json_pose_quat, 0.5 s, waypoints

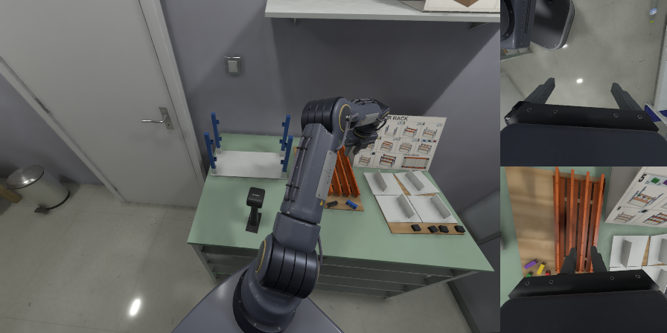R 148 -788 156, 4 -17 -99, -65 -76 10, 26. L 90 440 253, 0 0 -100, -34 94 0, 110. Base. Head -45 48. Camera 26 -57 743, 47 -47 -75, -71 -71 0
{"right": {"position": [0.148, -0.788, 0.156], "rotation": [0.071, 0.936, -0.342, 0.048], "gripper": 0.026}, "left": {"position": [0.090, 0.440, 0.253], "rotation": [0.002, -0.172, 0.985, -0.001], "gripper": 0.110}, "base": [0.000, 0.000, 0.000], "head": [-0.787, 0.842]}

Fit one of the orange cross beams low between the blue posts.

{"right": {"position": [0.121, -0.825, 0.077], "rotation": [0.054, 0.898, -0.421, 0.118]}, "left": {"position": [0.089, 0.440, 0.253]}, "head": [-0.784, 0.842]}
